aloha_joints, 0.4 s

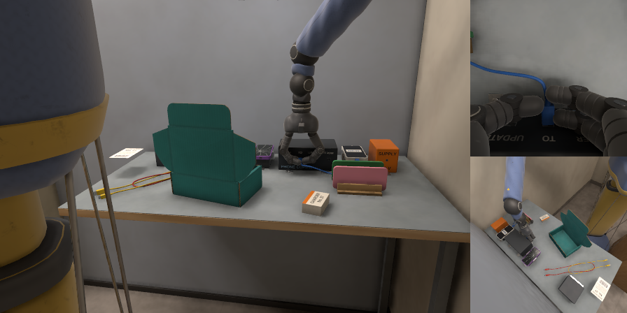R joints 85 96 -119 101 -57 -6 37, 400 -786 38, 0 1 -100, 56 83 0, 6, tips 0 -17 158, 15 6 160, -15 16 160. Torso joints 847. Base. Camera -479 -248 400, 90 -31 -31, -34 -94 -5
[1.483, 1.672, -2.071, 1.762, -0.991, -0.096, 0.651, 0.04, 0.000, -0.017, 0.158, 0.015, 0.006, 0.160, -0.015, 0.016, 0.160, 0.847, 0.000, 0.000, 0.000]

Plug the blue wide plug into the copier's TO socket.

[1.481, 1.669, -2.068, 1.762, -0.997, -0.095, 0.665, 0.03, 0.000, -0.018, 0.157, 0.015, 0.017, 0.159, -0.015, 0.018, 0.159, 0.847, 0.000, 0.000, -0.001]
